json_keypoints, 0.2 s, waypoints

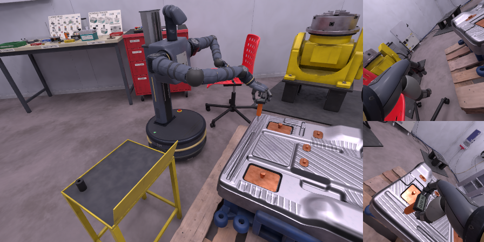R 668 -10 619, 14 4 -99, 97 18 15, 48, tips 15 15 124, 23 77 125, 6 77 125, -10 43 56, -22 42 51. L 419 349 571, 32 9 -94, -91 -26 -34, 42, tips 15 -19 125, 23 -75 125, 6 -75 125, -10 -40 66, -21 -39 60. Base. Camera 832 -1123 1174, -47 69 -54, 85 52 -8
{"right": {"points": [651.3, -14.4, 738.2, 635.4, -16.2, 614.5, 701.3, -4.0, 624.4], "thumb": [14.9, 14.6, 124.2], "index": [23.3, 77.3, 125.0], "middle": [6.3, 77.3, 125.1], "ring": [-9.7, 43.1, 55.7], "little": [-22.0, 41.5, 50.9]}, "left": {"points": [380.1, 338.1, 684.0, 391.0, 341.1, 560.6, 446.9, 357.1, 581.4], "thumb": [14.8, -18.6, 124.6], "index": [23.5, -75.1, 125.4], "middle": [6.3, -75.4, 125.4], "ring": [-9.8, -40.4, 66.1], "little": [-21.4, -38.8, 59.6]}, "base": [0.0, 0.0, 0.000]}

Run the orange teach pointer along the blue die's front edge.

{"right": {"points": [650.8, -57.2, 739.0, 641.1, -57.8, 616.4, 693.4, -48.5, 623.9], "thumb": [16.2, 29.9, 122.1], "index": [22.6, 70.3, 124.1], "middle": [6.1, 69.2, 123.3], "ring": [-9.8, 43.3, 55.5], "little": [-21.7, 41.5, 50.9]}, "left": {"points": [379.3, 338.9, 684.7, 390.0, 342.0, 561.2, 446.1, 358.2, 582.1], "thumb": [14.8, -17.0, 124.6], "index": [23.5, -75.1, 125.3], "middle": [6.3, -75.0, 125.4], "ring": [-9.9, -41.0, 64.5], "little": [-21.2, -38.8, 59.7]}, "base": [0.3, 0.0, 0.000]}
